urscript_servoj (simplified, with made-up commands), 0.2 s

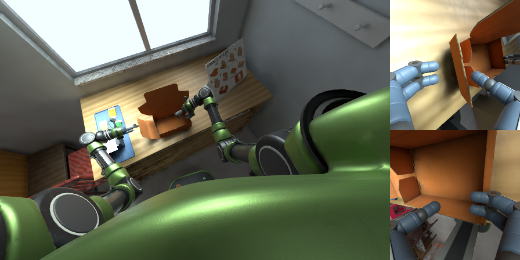R joints 0 13 82 66 -97 89, 536 -63 869, 1 43 -90, 13 -90 -42, 44, tips 0 -31 129, 12 30 130, -12 29 131. L joints 29 8 84 81 -107 60, 539 243 901, 44 -59 -68, -21 -80 56, 48, tips 0 33 129, 12 -32 131, -12 -32 131. Torso joints 664. Base. Camera 86 -16 1647, 40 -12 -91, -29 -96 0
right: servoj([0.0046, 0.2223, 1.4335, 1.1439, -1.6860, 1.5450])
right: rq_move(166)
right: set_thumb([0.000, -0.031, 0.129])
right: set_index([0.012, 0.030, 0.130])
right: set_middle([-0.012, 0.029, 0.131])
left: servoj([0.5072, 0.1349, 1.4706, 1.4101, -1.8758, 1.0547])
left: rq_move(158)
left: set_thumb([0.000, 0.033, 0.129])
left: set_index([0.012, -0.032, 0.131])
left: set_middle([-0.012, -0.032, 0.131])
set_torso([0.664])
set_base([0.000, 0.000, 0.0000])

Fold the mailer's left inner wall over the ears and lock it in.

right: servoj([0.0146, 0.2277, 1.3780, 1.1737, -1.6816, 1.4911])
right: rq_move(150)
right: set_thumb([0.000, -0.032, 0.129])
right: set_middle([-0.012, 0.045, 0.136])
left: servoj([0.5350, 0.1946, 1.2837, 1.3942, -1.8974, 0.8951])
left: rq_move(157)
left: set_index([0.012, -0.031, 0.130])
set_torso([0.663])
